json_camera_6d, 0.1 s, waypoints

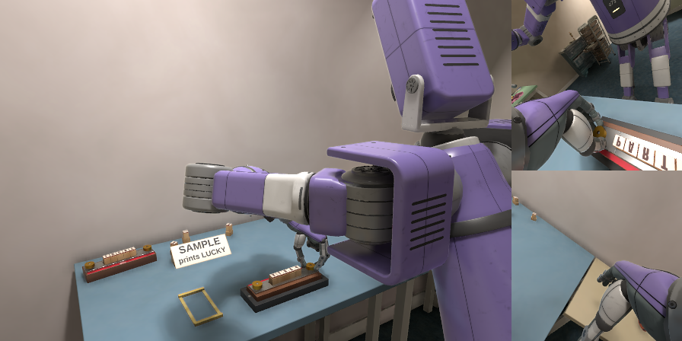R 462 61 1150, 1 96 27, -49 -23 84, 96, tips 15 -12 123, 21 106 124, 4 106 125, -13 107 122. L 149 253 968, 1 96 27, -98 -4 21, 18, tips 15 -30 124, 24 -63 125, 6 -63 125, -10 -43 56. Base. Camera 561, -1 -96 -27
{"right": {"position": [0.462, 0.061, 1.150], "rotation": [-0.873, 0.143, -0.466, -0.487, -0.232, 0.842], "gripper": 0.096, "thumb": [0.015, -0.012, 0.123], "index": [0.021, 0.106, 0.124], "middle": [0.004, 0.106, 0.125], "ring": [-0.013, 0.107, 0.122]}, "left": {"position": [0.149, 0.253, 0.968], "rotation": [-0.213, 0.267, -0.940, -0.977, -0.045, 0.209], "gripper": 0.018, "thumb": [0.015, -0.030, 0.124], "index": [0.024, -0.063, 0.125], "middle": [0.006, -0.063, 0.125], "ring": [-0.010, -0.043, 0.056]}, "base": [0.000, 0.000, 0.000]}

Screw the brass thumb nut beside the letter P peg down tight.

{"right": {"position": [0.461, 0.061, 1.150], "rotation": [-0.873, 0.143, -0.466, -0.487, -0.230, 0.842], "gripper": 0.096, "thumb": [0.015, -0.012, 0.123], "index": [0.021, 0.106, 0.124], "middle": [0.004, 0.106, 0.125], "ring": [-0.013, 0.107, 0.122]}, "left": {"position": [0.149, 0.253, 0.968], "rotation": [-0.883, 0.140, -0.448, -0.469, -0.231, 0.852], "gripper": 0.003, "thumb": [0.015, -0.039, 0.121], "index": [0.023, -0.057, 0.124], "middle": [0.006, -0.057, 0.123], "ring": [-0.010, -0.042, 0.056]}, "base": [0.000, 0.000, 0.000]}
